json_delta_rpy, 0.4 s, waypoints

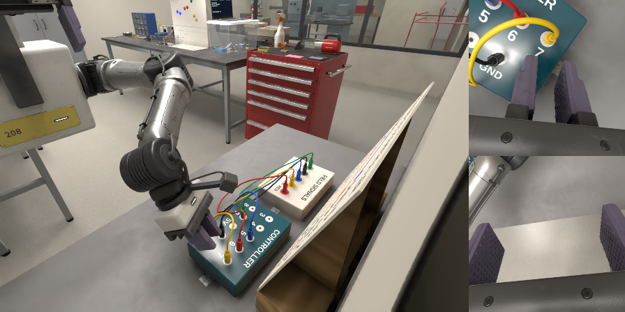R 521 -11 430, 42 0 -91, 0 -100 0, 94. L 727 88 104, 44 21 -87, 42 -91 -1, 20. Camera 961 -95 481, -56 62 -55, 75 67 0

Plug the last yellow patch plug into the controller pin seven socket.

{"right": {"position": {"x": 0.3, "y": 0.7, "z": -0.9}}, "left": {"position": {"x": -62.0, "y": 13.5, "z": 61.4}, "rotation": {"roll": -7.0, "pitch": 14.7, "yaw": -0.9}, "grip": 0.64}}
